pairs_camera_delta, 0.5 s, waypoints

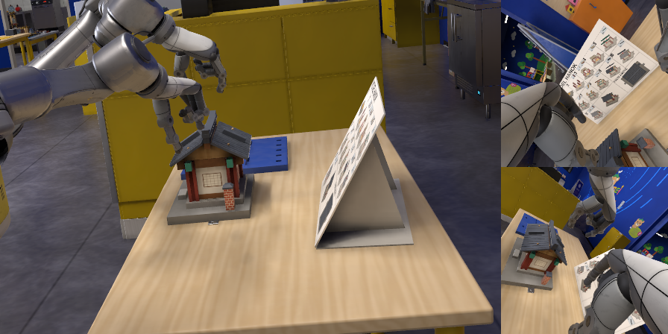R -121 -64 1356, 25 84 48, 48 -54 69, 45, tips 12 9 134, 17 93 136, 7 47 80, -11 44 71. L -98 -168 1520, 13 76 63, -99 12 7, 30, tips 13 -19 134, 16 -82 135, 7 -47 80, -11 -43 71. Base. Camera 536, -11 -96 -27

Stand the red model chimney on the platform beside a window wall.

R: position x=+0 y=+0 z=+0 grip=-1 thumb thumb_x=+0 thumb_y=+0 thumb_z=+0 index index_x=+0 index_y=+0 index_z=+0 middle middle_x=+0 middle_y=+0 middle_z=+0 ring ring_x=+0 ring_y=+0 ring_z=+0 | L: position x=-1 y=-8 z=-1 rotation rx=-0.8 ry=+0.2 rz=+0.0 grip=-1 thumb thumb_x=+0 thumb_y=-1 thumb_z=+0 index index_x=+0 index_y=+0 index_z=+0 middle middle_x=+0 middle_y=+0 middle_z=-1 ring ring_x=+0 ring_y=+0 ring_z=+0 | base forward=+0 left=+0 turn_left=+0.0
